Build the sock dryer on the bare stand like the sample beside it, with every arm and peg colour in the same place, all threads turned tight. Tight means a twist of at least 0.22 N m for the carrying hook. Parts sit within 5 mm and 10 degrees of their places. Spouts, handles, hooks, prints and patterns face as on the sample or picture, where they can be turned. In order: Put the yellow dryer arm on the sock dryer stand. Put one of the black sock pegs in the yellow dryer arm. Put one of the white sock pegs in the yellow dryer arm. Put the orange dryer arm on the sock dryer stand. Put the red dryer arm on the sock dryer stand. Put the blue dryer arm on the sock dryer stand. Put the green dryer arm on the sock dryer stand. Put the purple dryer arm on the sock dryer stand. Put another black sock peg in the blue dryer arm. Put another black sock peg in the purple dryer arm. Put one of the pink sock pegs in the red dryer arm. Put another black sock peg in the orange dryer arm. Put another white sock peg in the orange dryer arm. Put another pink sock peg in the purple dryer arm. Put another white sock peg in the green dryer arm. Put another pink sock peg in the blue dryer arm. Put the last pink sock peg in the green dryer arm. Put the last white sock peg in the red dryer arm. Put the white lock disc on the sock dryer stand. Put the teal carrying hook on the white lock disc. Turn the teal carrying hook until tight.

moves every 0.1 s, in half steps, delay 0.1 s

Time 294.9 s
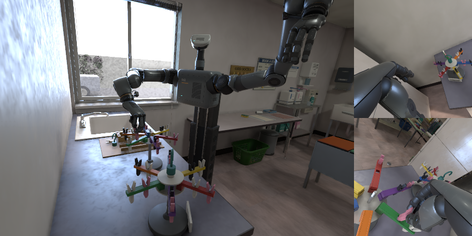C517 R456576447495600497579502438004t517537623i524558625m506558625r486543556e434518548 L591490391500600501565499576096t517513622i529394623m506393625r482393621e624503470

hold
hold
R499508503
R499516503
R499524503
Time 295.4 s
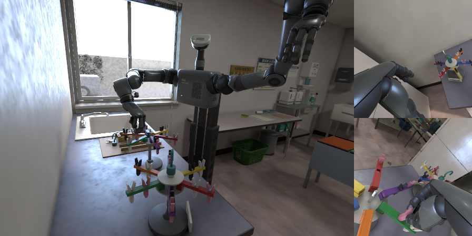C517 R456577447495600497579502439004t517537623i524558625m506558625r486543556e434518548 L591490391500600501565499576096t517513622i529394623m506393625r482393621e624503470

R501528502
R501528502
R500522500
R500516500
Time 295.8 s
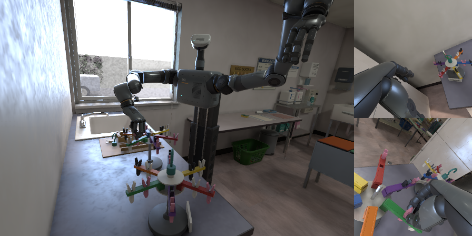C517 R456583447495600497579502439004t517537623i524558625m506558625r486543556e434521548 L591490391500600501565499576096t517513622i529394623m506393625r482393621e624503470

R501508502
hold
R500500500
hold
hold
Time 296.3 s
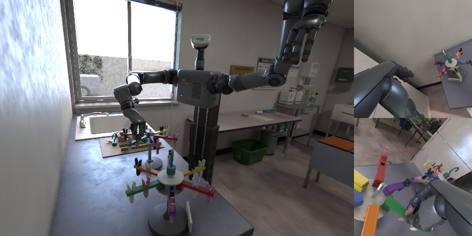C517 R456585447495600497579502439004t517537623i524558625m506558625r486543556e434523548 L591490391500600501565499576096t517513622i529394623m506393625r482393621e624503470

R500500500t501508498i500495498m500496498
Rt500503499i500498499m500498499
Rt500499500i500501500m500501500
R501496502i500502500m500502500e500492496
R501484502t500499500i500502500m500502500e500484500
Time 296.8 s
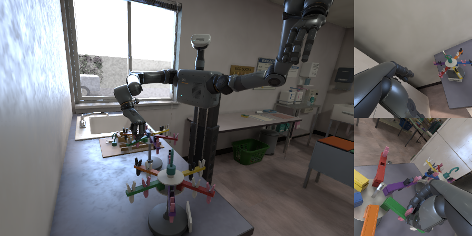C517 R456585447495600497579502439006t516535624i524558625m506558625r486543556e434523548 L591490391500600501565499576096t517513622i529394623m506393625r482393621e624503470

R498472501t500498500i500503500m500503500
R498470501t500494500i500505500m500505500r500499502
R501472502t500493500i501506500m500506500r500499505
R500480500m500504500r500498507
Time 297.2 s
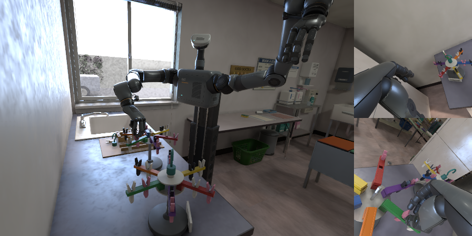C517 R456580448495600497579502438013t516533624i525562625m506562625r486542556e434520549 L591490391500600501565499576096t517513622i529394623m506393625r482393621e624503470

Rr500498506
Rr500499505
hold
Rr500500502
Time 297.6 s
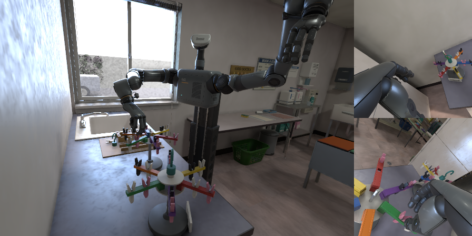C517 R456578447495600497579502439022t516528624i525566625m506566625r487540564e434519549 L591490391500600501565499576096t517513622i529394623m506393625r482393621e624503470

Rt500496501i500506502m500497498
Rt500484502i502518503m500485486r500500501
Rt500470501i503531501m500477467
Rt501466497i503531497m500482457
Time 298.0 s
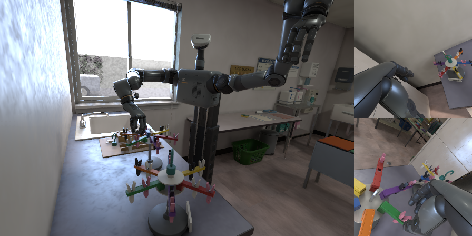C517 R456578447495600497579502439032t516518626i526578627m506556616r487540566e434519549 L591490391500600501565499576096t517513622i529394623m506393625r482393621e624503470

Rt501475496i502521496m500493470
Rm500499486
Rm500500495
Rt500498499m500501496
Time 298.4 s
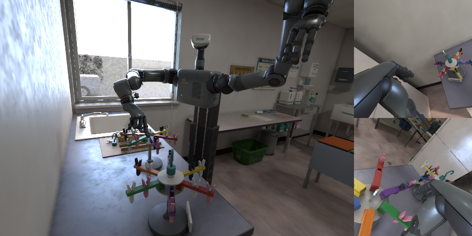C517 R456578447495600497579502439069t517489622i529605624m506543579r487540566e434519549 L591490391500600501565499576096t517513622i529394623m506393625r482393621e624503470

R499498503t500503501i500498501
R488490515501504497500t500509501i499492501m500501498
R473482530504510494500t500515501i499489501
R455484548505516488500t500514500i499488500
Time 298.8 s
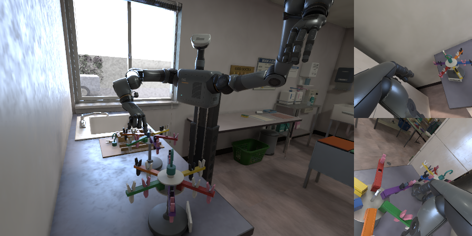C517 R454576449496600498577502437061t517494623i528599625m506544575r487540566e433518550 L591490391500600501565499576096t517513622i529394623m506393625r482393621e624503470

R441490564506518486500t500512500i499488500e465492567
R430496578508520485500t500512500i499488500e463492577
R423500587510524484500t500515500i499488500e466494583
R420506590511524483500t500514500i499488500e472498582
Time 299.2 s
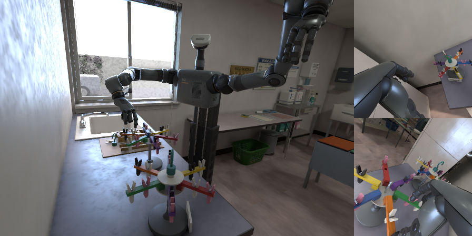C517 R441575465506600502567498426037t517510624i527584625m506544575r487540566e425517564 L591490391500600501565499576096t517513622i529394623m506393625r482393621e624503470

R419512588511524483500i499488500e479504578
R419520588513524482500t500507500i499488500e486504570
R419528588516524483500t500506500i500495500
R420534586515524486500t500501500i500495500
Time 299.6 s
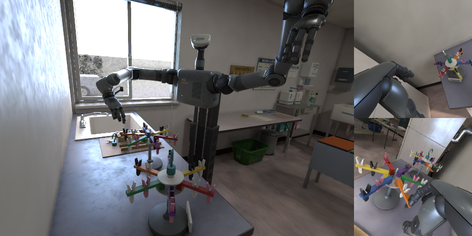C517 R424578485520598509551497414018t517523624i526569625m506544575r487540566e420517582 L591490391500600501565499576096t517513622i529394623m506393625r482393621e624503470

R420538586515524486500t500503500i500496500
R424542584517522485500t499500500i500498500e501510533
R424548584517522485500t500506499i500495499m500500499r500500499e499510525
R427552582518522486500t499500500i500499500m500499500r500500501e501516515
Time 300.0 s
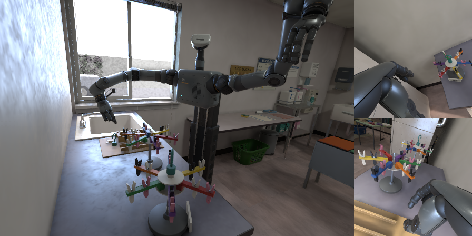C517 R407586504534593515535503406013t517525624i525566625m506544575r487540566e419519593 L591490392500600501565499576096t517513622i529394623m506393625r482393621e624503470

R430558578520522486500t500504499i499495499m500500499r500500499
R441570564518520486500t500500501i500501500m500500501r500500501
R452584551519518488500
R469582532518516491500
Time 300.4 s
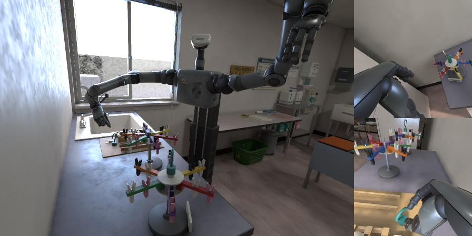C517 R394600520546586521520513403009t517528623i525563624m506544575r487540566e419525594 L591490392500600501565499576096t517513622i529394623m506393625r482393621e624503470

R484576517514514493500
R492560506509508495500
R498544501505504497500
R500522500
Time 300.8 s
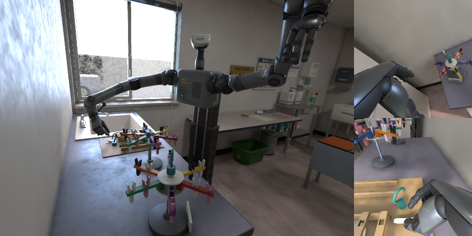C517 R390615524553581524513521403010t517527624i525565625m506544575r487540567e421535586 L591490391500600501565499576096t517513622i529394623m506393625r482393621e624503470

hold
R500500500
hold
R500502500
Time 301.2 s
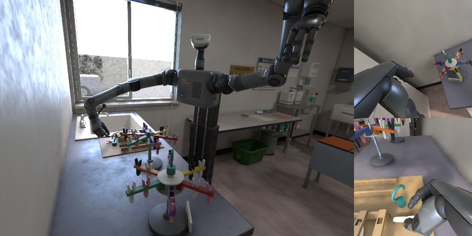C517 R390617524553581524512521403010t517527624i525565625m506544575r487540567e422537584 L591490392500600501565499576096t517513622i529394623m506393625r482393621e624503470

R499512498
R501524497
R500534500e509516473
R500538500
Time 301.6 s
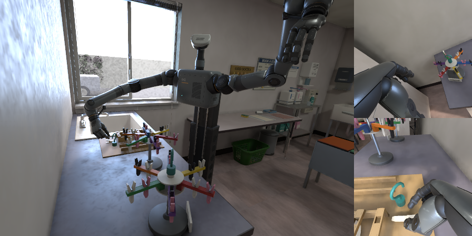C517 R390621523553581524512521403010t517527624i525565625m506544575r487540567e423539582 L591490391500600501565499576096t517513622i529394623m506393625r482393621e624503470

R499530498
R500522500
R501512502
hold
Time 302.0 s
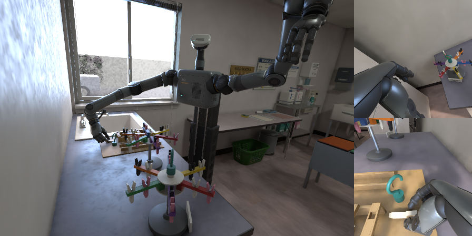C517 R390627523553581524512521403010t517527624i525565625m506544575r487540567e425543575 L591490391500600501565499576096t517513622i529394623m506393625r482393621e624503470

hold
Rt500505499i500499500
Rt500507499i500496500
hold
Rt500504500i500496500
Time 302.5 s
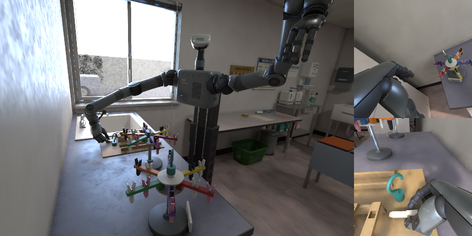C517 R390627524553581524512521403006t517531624i525564625m506544575r487540567e425544575 L591490391500600501565499576096t517513622i529394623m506393625r482393621e624503470

R500500500t500503500i500496500
Rt500503500i500496500
Rt500504500i500496500
Rt501500500i500499500
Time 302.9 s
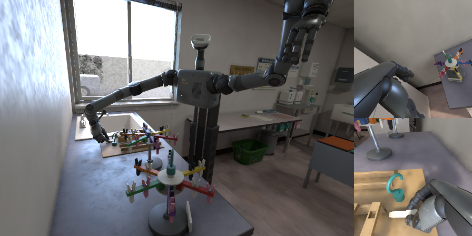C517 R390627524553581524512521403000t517535623i525559625m506544575r487540567e426544575 L591490391500600501565499576096t517513622i529394623m506393625r482393621e624503470

Rt501505498i500494498m500500498r500500498
Rt501511496i499489495m500500497r500500497
Rt501515495i499486494
Rt502514495m500500497r500500497
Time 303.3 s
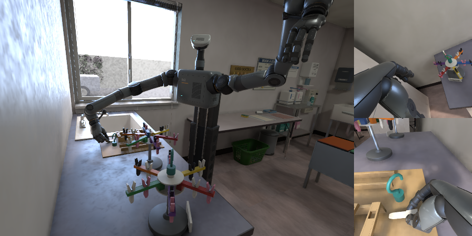C517 R390627523553581524512521403000t516537623i524557624m506544573r487540565e426544575 L591490391500600501565499576096t517513622i529394623m506393625r482393621e624503470

Rt503514495i499487495m500500497r500500497
Rm500500497r500500497
Rt504513496m500500497r500500497
R500496500m500500497r500500497
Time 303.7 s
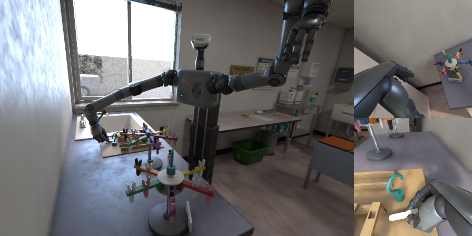C517 R390627523553581524512521403000t515538622i524557624m506544570r487540561e426544575 L591490391500600501565499576096t517513622i529394623m506393625r482393621e624503470

R498474501
R497446499501500502500m500500497r500501498
R502424499502504508500
R507414496501506515500e476422584
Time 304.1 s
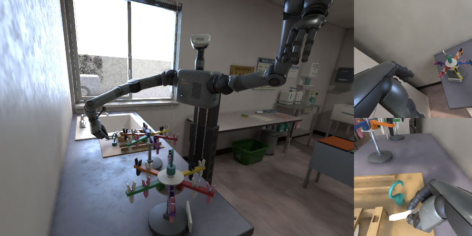C517 R390619523552582525512522403000t515538623i524557624m506544566r487541558e423539580 L591490391500600501565499576096t517513622i529394623m506393625r482393621e624503470

R517408489499508521500t505513495m500501498r500501499e486412583
R533402476500512527500e496406576
R551406463499514530500
R568416448498512532500i499486494m500500499r500501499
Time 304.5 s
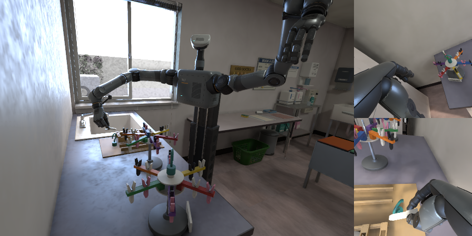C517 R394599520538590522499524403000t516538623i524557624m506545564r487542557e419520599 L591490392500600501565499576096t517513622i529394623m506393625r482393621e624503471

R580428437499512534500
R586434431497514533500
R588442430496514531500
R589442428495512534500
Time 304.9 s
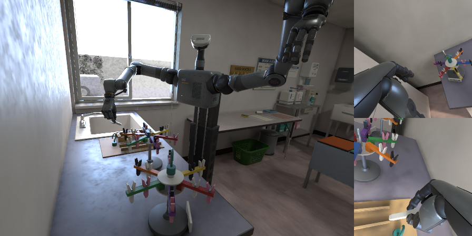C517 R410584506515597517484520403000t516538623i524557624m506545563r486543557e421508605 L591490391500600501565499576096t517513622i529394623m506393625r482393621e624503470

R584444428495512534500
R584444428493512535500e497486437
R586446431493512535500e500486421
R591448431493512535500e504492406
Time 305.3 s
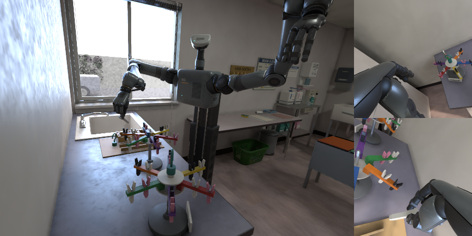C517 R428571490490599513471510405000t516538623i524557624m506545563r486543557e421504596 L591490392500600501565499576096t517513622i529394623m506393625r482393621e624503470

R595456436490512534500e514492392
R602464441490510534500e527490381
R608474447491508536500e541490374
R613482453491508536500e557490370
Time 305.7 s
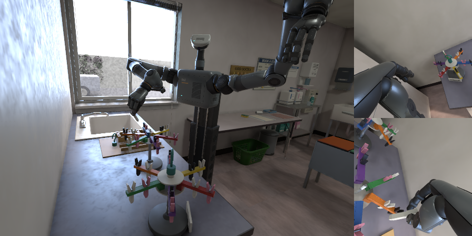C517 R449562475465593509463495407000t516538623i524557624m506545563r486543557e424502573 L591490391500600501565499576096t517513622i529394623m506393625r482393621e624503470

R618492462490508534500e574494372
R623500469490506537500e593500374
R621508472490504537500e608508382
R618516476490504534500e628488399
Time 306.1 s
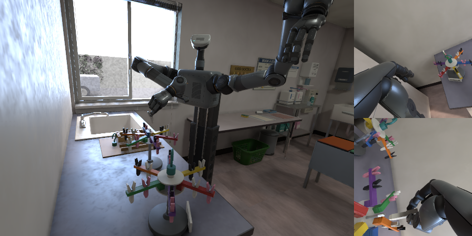C517 R474560467441581504462477411000t516538623i524557624m506545563r486543557e440501544 L591490391500600501565499576096t517513622i529394623m506393625r482393621e624503471

R601528482490504530500e637470421
R573546490493502526500e621490443
R544554493495500521500e593508462
R519552497496500513500e560518476
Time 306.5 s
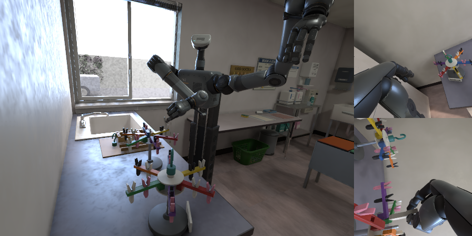C517 R493567463425566501466463413000t516538623i524557624m506545563r486543557e468498526 L591490391500600501565499576096t517513622i529394623m506393625r482393621e624503471

R504536500496500506500e528518488
Re509510495
R498504501
hold
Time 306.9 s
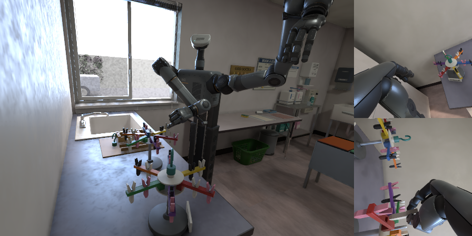C517 R495573462421562500468460414000t516538623i524557624m506545563r486543557e477501523 L591490391500600501565499576096t517513622i529394623m506393625r482393621e624503470

Rt506513496
R500500500500502500500
R500504500503504501500
R500508500503504501500
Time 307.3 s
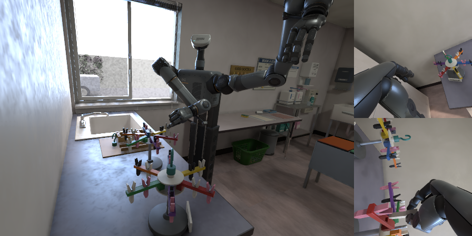C517 R495573462421562501467460415000t517537623i524557624m506545563r486543557e477502523 L591490391500600501565499576096t517513622i529394623m506393625r482393621e624503470

R500510500
R500510500
R500510500
hold
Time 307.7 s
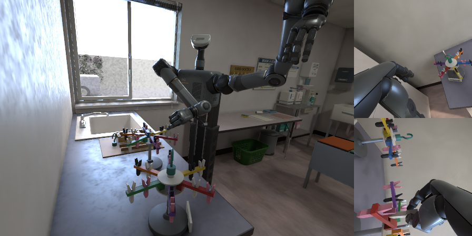C517 R495575462421561503466460415000t517537623i524557624m506545563r486543557e478503522 L591490391500600501565499576096t517513622i529394623m506393625r482393621e624503470

R496508502
hold
hold
hold
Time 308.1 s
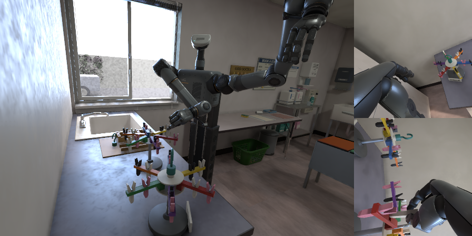C517 R495575462421561502466460415000t517537623i524557624m506545563r486543557e478504522 L591490392500600501565499576096t517513622i529394623m506393625r482393621e624503470

R500498500
R500488500500500500500t504513495
R498490501
hold
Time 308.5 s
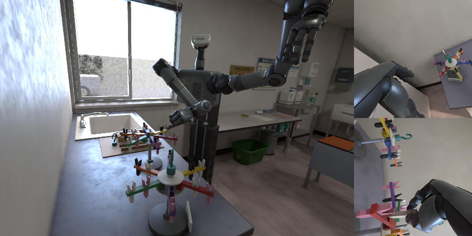C517 R495574462421561502466460415000t518537623i524557624m506545563r486543557e478503522 L591490391500600501565499576096t517513622i529394623m506393625r482393621e624503470

R501498502
hold
hold
hold
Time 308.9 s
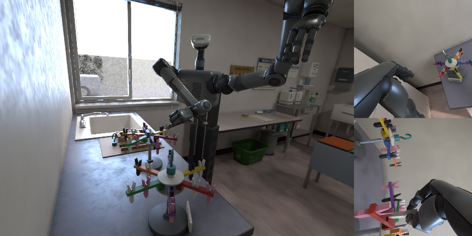C517 R495574462421561502466460415000t517537623i524557624m506545563r486543557e477503522 L591490391500600501565499576096t517513622i529394623m506393625r482393621e624503470

R499500498511494499500
R498498496520488499500
R497500499517490498500
R497504499509496500500t502514495
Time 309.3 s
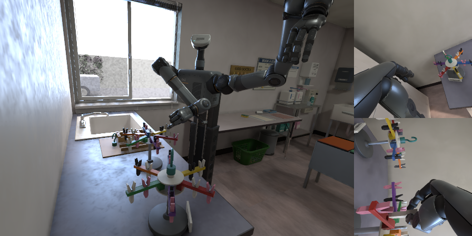C517 R495574462421561504471468410000t517537623i524557624m506545563r486543557e476501523 L591490391500600501565499576096t517513622i529394623m506393625r482393621e624503470

R498506501504498500500
R500508500
R500510500e506500499
R500510500
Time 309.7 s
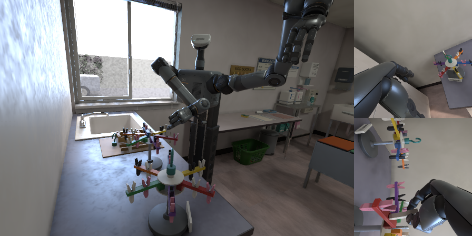C517 R495575462421562505472471408000t516537623i524557624m506545563r486543557e475501523 L591490391500600501565499576096t517513622i529394623m506393625r482393621e624503470

hold
hold
Rt506513496
hold
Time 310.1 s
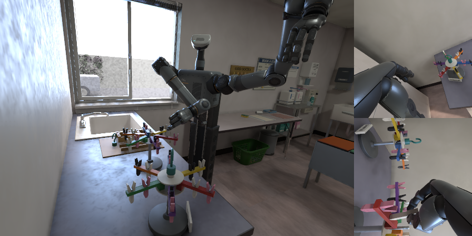C517 R495575462421561504472471409000t515538622i524557624m506545563r486543557e477501523 L591490392500600501565499576096t517513622i529394623m506393625r482393621e624503471

hold
R498496501
R500490500
hold
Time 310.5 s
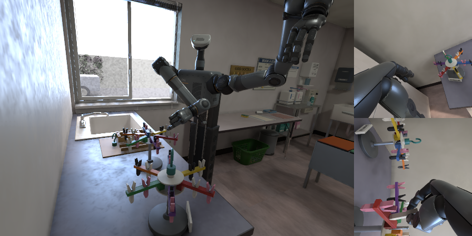C517 R495575462421562505472471408000t517537623i524557624m506545563r486543557e476501523 L591490391500600501565499576096t517513622i529394623m506393625r482393621e624503471

R500496500
hold
hold
R501500502494504501500
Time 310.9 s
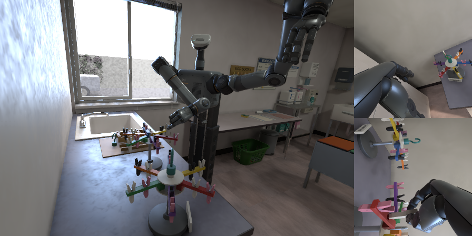C517 R495574462421562505472471408000t517537623i524557624m506545563r486543557e476500523 L591490391500600501565499576096t517513622i529394623m506393625r482393621e624503471

R499500503489506501500
R498504501
R498508501
R498510501498500501500
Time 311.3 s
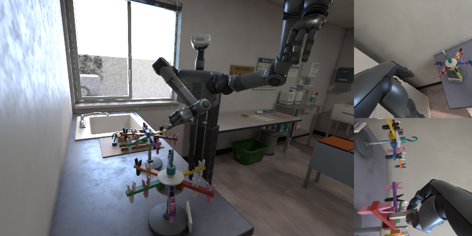C517 R495575462421561504470467411000t517537623i524557624m506545563r486543557e477501523 L591490391500600501565499576096t517513622i529394623m506393625r482393621e624503471

R498508501
hold
hold
hold
R498510501499500498500
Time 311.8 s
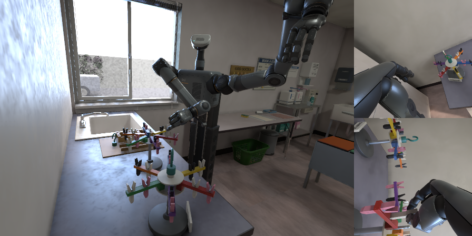C517 R494576462421561503470466411000t517537623i524557624m506545563r486543557e477502523 L591490391500600501565499576096t517513622i529394623m506393625r482393621e624503471

R498520501
R498526501
R498528501
R497526499
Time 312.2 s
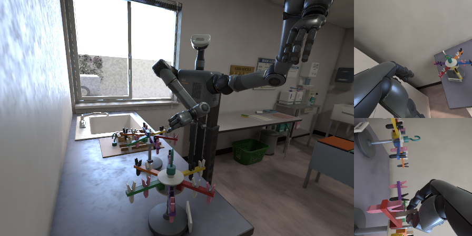C517 R494580462421562503470466411000t517537623i524557624m506545563r486543557e477505522 L591490391500600501565499576096t517513622i529394623m506393625r482393621e624503471

R498522501e496522497
R498516501e488526499
R498510501e491520500
hold
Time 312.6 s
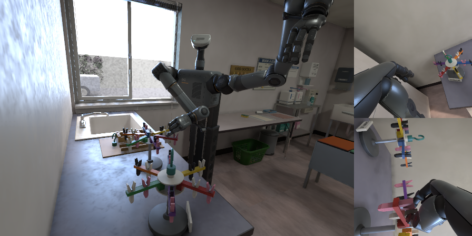C517 R494585462421562503470466411000t517537623i524557624m506545563r486543557e477510522 L591490391500600501565499576096t517513622i529394623m506393625r482393621e624503470

R500500500
hold
hold
Rt502510497i499489496
